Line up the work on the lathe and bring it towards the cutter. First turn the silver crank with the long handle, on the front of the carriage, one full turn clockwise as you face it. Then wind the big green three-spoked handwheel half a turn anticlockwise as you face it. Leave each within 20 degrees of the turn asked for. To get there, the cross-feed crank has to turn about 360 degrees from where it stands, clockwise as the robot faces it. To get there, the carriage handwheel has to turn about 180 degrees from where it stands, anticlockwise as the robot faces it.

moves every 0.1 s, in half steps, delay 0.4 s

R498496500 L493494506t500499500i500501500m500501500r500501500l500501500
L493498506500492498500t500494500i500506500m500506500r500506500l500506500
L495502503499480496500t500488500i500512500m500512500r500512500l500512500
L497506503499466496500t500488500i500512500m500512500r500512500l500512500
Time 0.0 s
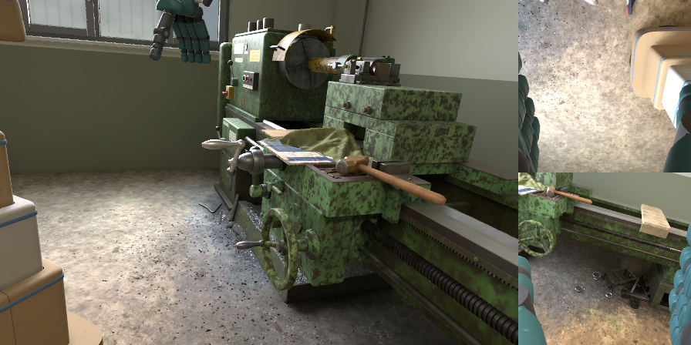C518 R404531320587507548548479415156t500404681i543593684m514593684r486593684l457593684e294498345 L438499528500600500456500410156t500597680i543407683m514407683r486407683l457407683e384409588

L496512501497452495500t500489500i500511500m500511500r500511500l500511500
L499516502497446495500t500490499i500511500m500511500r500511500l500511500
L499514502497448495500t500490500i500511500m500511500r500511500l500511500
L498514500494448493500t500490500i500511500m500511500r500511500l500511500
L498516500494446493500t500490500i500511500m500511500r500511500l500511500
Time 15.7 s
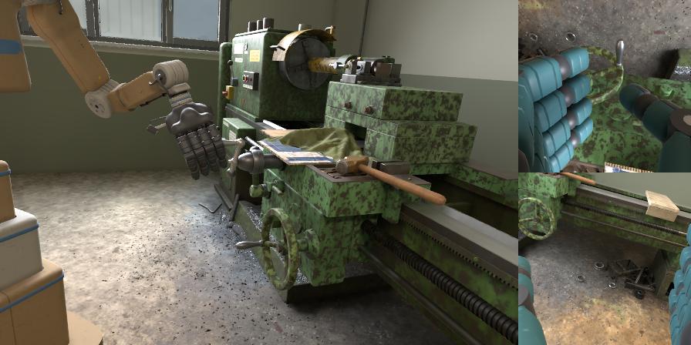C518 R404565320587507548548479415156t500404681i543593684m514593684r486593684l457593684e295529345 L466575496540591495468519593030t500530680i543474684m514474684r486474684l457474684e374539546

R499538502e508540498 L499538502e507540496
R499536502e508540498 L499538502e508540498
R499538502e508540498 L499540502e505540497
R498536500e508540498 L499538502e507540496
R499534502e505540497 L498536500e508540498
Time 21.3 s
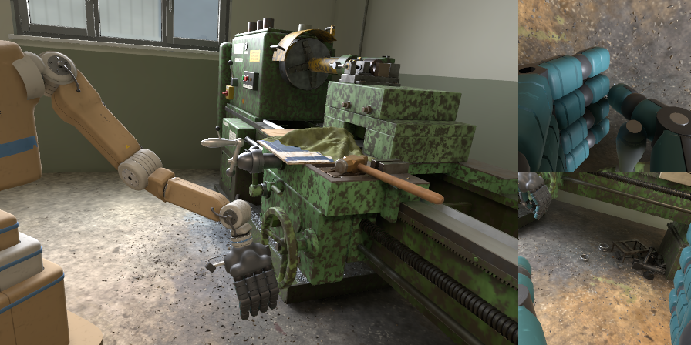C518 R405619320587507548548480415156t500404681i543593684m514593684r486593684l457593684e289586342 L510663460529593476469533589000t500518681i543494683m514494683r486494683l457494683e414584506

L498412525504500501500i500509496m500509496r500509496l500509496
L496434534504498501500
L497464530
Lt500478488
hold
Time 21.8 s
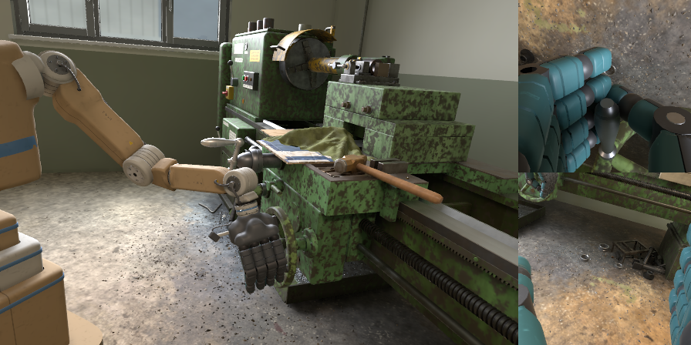C518 R404619319587507548548480415156t500404681i543593684m514593684r486593684l457593684e289586342 L512636455530592475471534589000t500512679i543496683m514496683r486496683l457496683e416581508

hold
L485510508t500483492i500507497m500507497r500507497l500507497
L468526495t500494498i500502499m500502499r500502499l500502499
L441532483t500501500i500499500m500499500r500499500l500499500
L426526472t500502500i500498500m500498500r500498500l500498500
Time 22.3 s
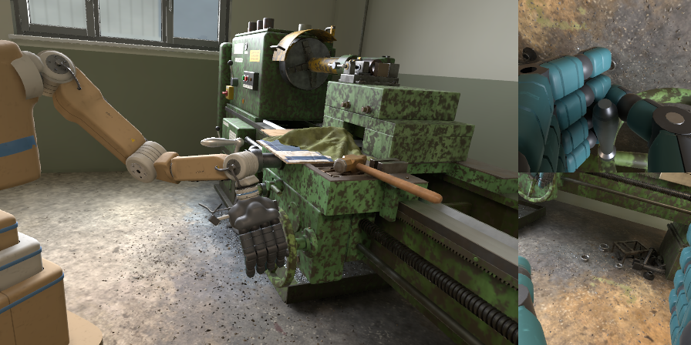C518 R404619320587507548549480415156t500404681i543593684m514593684r486593684l457593684e289586342 L511628457530592476471533590000t500511679i543496683m514496683r486496683l457496683e418579510

R500496500 L419514468t500502500i500498500m500498500r500498500l500498500
R500496502 L417506470496498499500t500505500i500493500m500493500r500493500l500493500
R499496502 L420502474489498496500t500511500i500487500m500487500r500487500l500487500
R499496502 L426500480483500496500t500517500i500485500m500485500r500485500l500485500
L443500485483500496500t500520500i500484500m500484500r500484500l500484500
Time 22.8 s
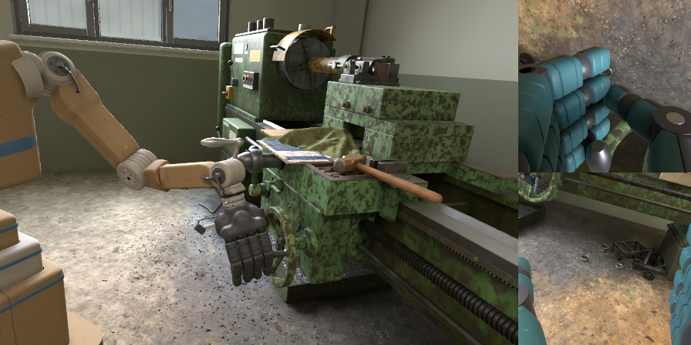C518 R404619320587507548549479415156t500404681i543593684m514593684r486593684l457593684e289586342 L501634453530593477470532590000t500512680i543495683m514495683r486495683l457495683e410587509

L460500489487500497500t500522501i500483501m500483501r500483501l500483501
L480498494492500500500t500522501i500481501m500481501r500481501l500481501
Lt500522500i500480500m500480500r500480500l500480500
Lt500522500i500478500m500478500r500478500l500478500
Lt500523500i500478500m500478500r500478500l500478500
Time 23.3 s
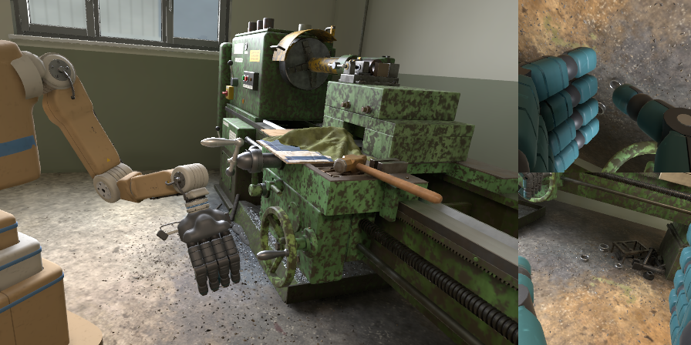C518 R404619319587507548548479415156t500404681i543593684m514593684r486593684l457593684e290586342 L481635446534588468471542586020t500525680i543479683m514479683r486479683l457479683e391599511

Lt500523500i500479500m500479500r500479500l500479500
Lt500522500i500480500m500480500r500480500l500480500
Lt500522500i500481500m500481500r500481500l500481500
Lt500519500i500481500m500481500r500481500l500481500
Lt500521499i500486500m500486500r500486500l500486500
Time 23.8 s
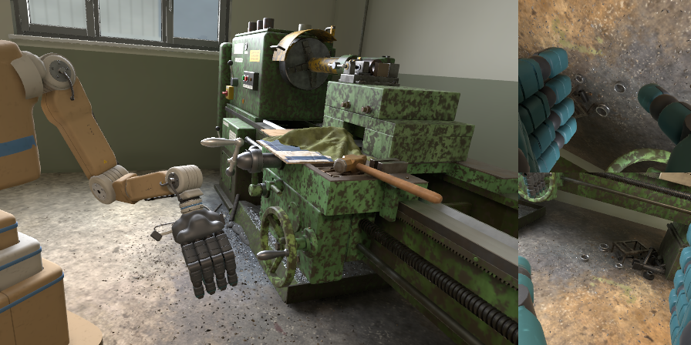C518 R404619320587507548548480415156t500404681i543593684m514593684r486593684l457593684e290586342 L478635445534587465471545584078t500553681i543450684m514450684r486450684l457450684e389600512

Lt500520499i500483500m500483500r500483500l500483500
Li500490500m500490500r500490500l500490500
hold
Li500494499m500494499r500494499l500494499
hold
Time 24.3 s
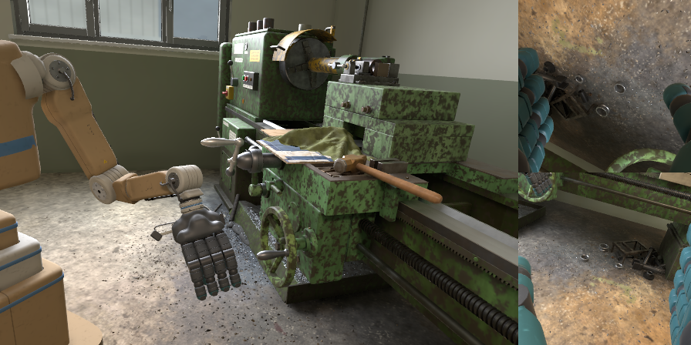C518 R404619320587507548548480415156t500404681i543593684m514593684r486593684l457593684e290586342 L478635445534587465471545584134t500581681i543422684m514422684r486422684l457422684e389600512

hold
hold
hold
hold
hold
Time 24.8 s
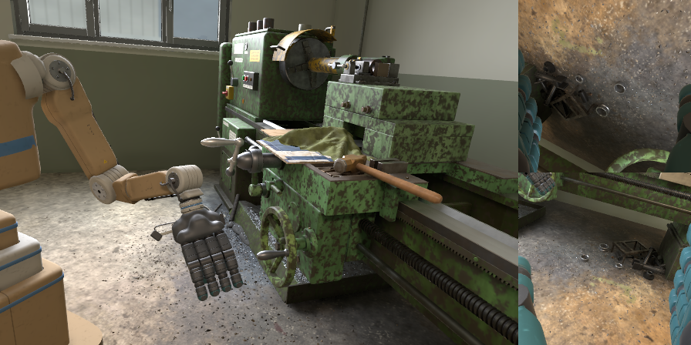C518 R404619320587507548548480415156t500404681i543593684m514593684r486593684l457593684e290586342 L478635445534587465471545584156t500596680i543408683m514408683r486408683l457408683e389600512

hold
hold
hold
hold
hold
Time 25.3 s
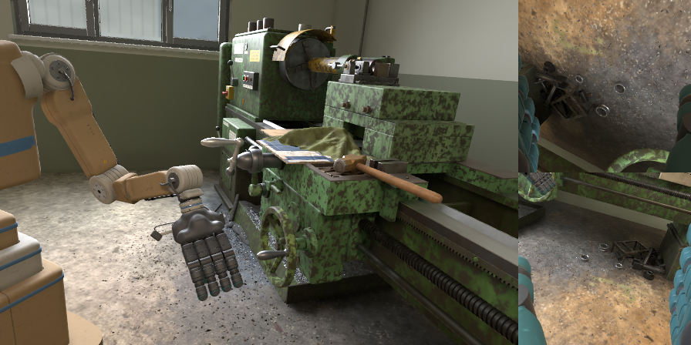C518 R404619320587507548548480415156t500404681i543593684m514593684r486593684l457593684e290586342 L478635445534587465471545584156t500596680i543407683m514407683r486407683l457407683e389600512

done
